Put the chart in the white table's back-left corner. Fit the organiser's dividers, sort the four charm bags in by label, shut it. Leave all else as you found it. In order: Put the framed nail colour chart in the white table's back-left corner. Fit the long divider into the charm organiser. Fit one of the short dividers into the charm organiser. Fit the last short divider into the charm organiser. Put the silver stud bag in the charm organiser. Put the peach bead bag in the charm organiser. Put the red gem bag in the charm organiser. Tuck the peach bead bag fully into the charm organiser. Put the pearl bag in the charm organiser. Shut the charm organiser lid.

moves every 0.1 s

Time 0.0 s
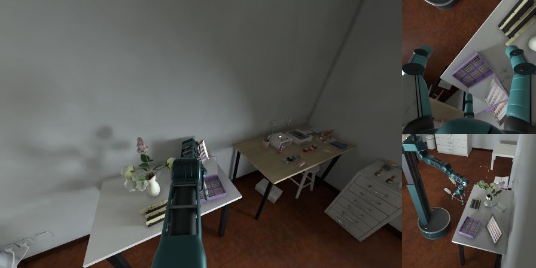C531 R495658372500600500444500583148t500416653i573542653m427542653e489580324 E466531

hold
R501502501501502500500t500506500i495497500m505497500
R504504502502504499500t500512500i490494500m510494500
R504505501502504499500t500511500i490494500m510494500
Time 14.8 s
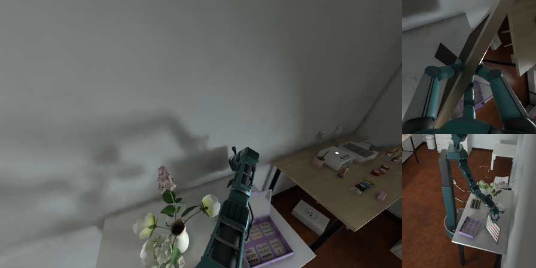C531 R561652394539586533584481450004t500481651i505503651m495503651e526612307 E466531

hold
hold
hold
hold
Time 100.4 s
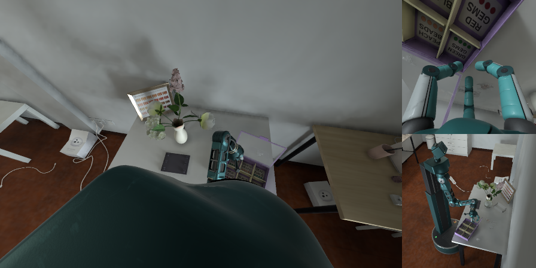C558 R543683328509598518409500542029t500477652i520511652m480512652e512645262 E538558

hold
hold
R500500500
R500502500
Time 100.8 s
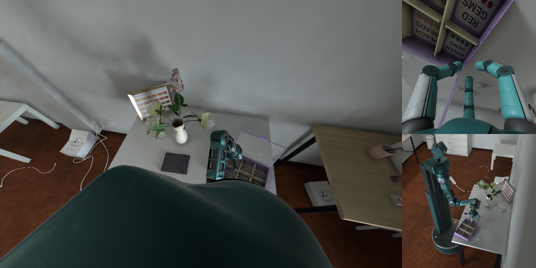C558 R542683329510598519410500543029t500477652i520511652m480512652e512645263 E538558

R500509500
R500516500
R500519500
R500519500
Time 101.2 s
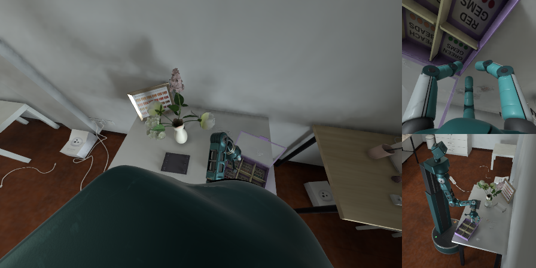C558 R542689329509598519410500543029t500477652i520511652m480512652e512646262 E538558

R500517500
R500514500
R500508500
hold
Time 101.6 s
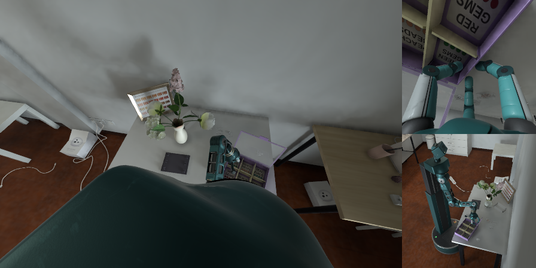C558 R542694329509598519410500543029t500477652i520511652m480512652e511646261 E538558

hold
Rt500502500i498499500m502499500
Rt500504500i496498500m504498500
hold
Rt500504500i496498500m504498500
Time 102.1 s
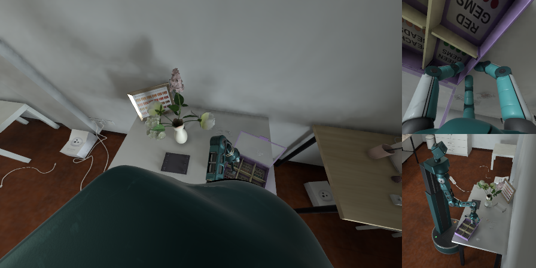C558 R542694329509598519410500543022t500481652i517510652m483510652e511646260 E538558

Rt500504500i496498500m504498500
Rt500504500i496498500m504498500
Rt500504500i496498500m504498500
Rt500504500i496498500m504498500
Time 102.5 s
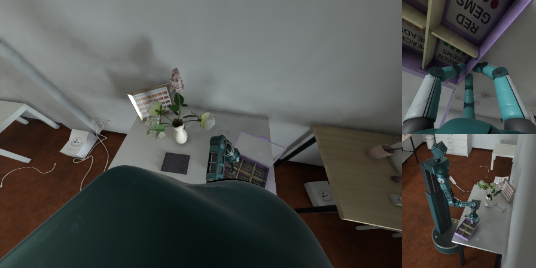C558 R542694329509598519410500543012t500486652i513507652m487507652e511646260 E538558

Rt500504500i496498500m504498500
Rt500504500i496498500m504498500
Rt500499500i496498500m504498500
Ri496497500m504498500
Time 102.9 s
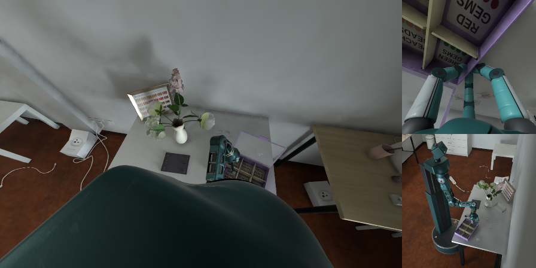C558 R542694329509598519410500543006t500487653i509505653m491505653e511646261 E538558

Ri495497500m501500500
Rt500506498i494496496m506496496
Rt500517492i481489486m519489487
Rt500526485i471483474m530483475
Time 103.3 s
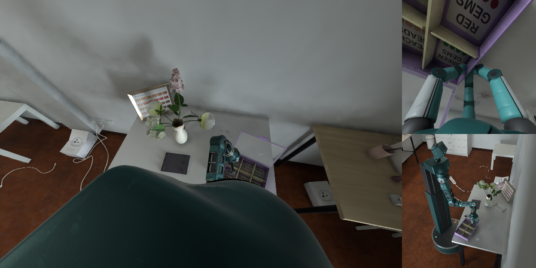C558 R542695329509598519410500543000t500489652i506503652m494503651e511646260 E538558

Rt500527482i469482470m531482471
Ri469482471m531482472
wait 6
R503498493500496500500
R506498485500492500500
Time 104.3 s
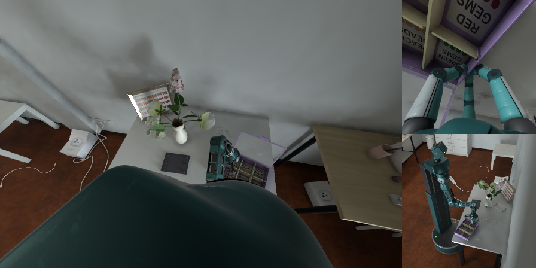C558 R542694328509598519409500541000t500490651i505503651m495503651e511646259 E538558

R508499479500490500500
R508499479500489500500
R509499480500489500500
R509499481500490500500
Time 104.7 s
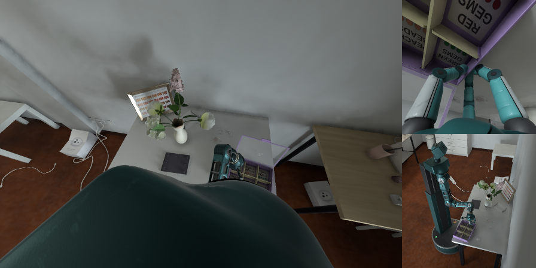C558 R546694320505598520404500527000t500490651i505503651m495503651e510647249 E538558

R508499481500490500500
R506499483500491500500
R504499490500495499500
R502499497500498499500
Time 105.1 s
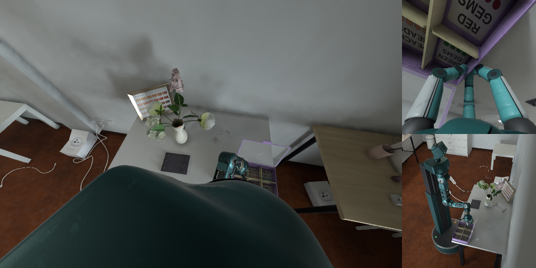C558 R548694313503598521401500515000t500490651i505503651m495503651e508648242 E538558

hold
R500499500
Rt500520488i475486480m524486481
Rt500507497i491495495m509495495
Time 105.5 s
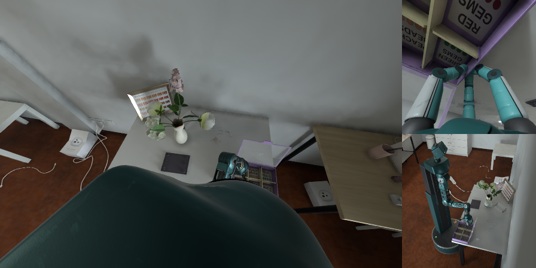C558 R549694313503598521401500515000t500490652i505503651m495503651e508647242 E538558

Rt500499500i501500500m499500500
Rt500499500
Rt500499499i501501499m499501499
Rt500499499i501501499m499501499
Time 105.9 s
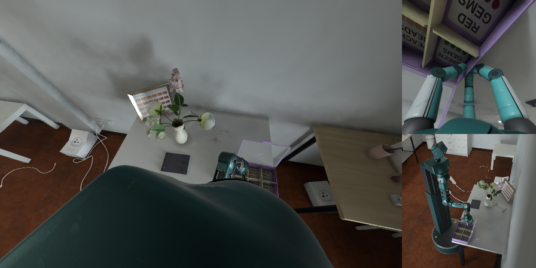C558 R549694313503598521401500515004t500487652i508504652m493504652e508648242 E538558

Rt500495499i506503499m494503500
Rt500492500i510506500m491505501
Rt500494500
Rt500499501i505503501
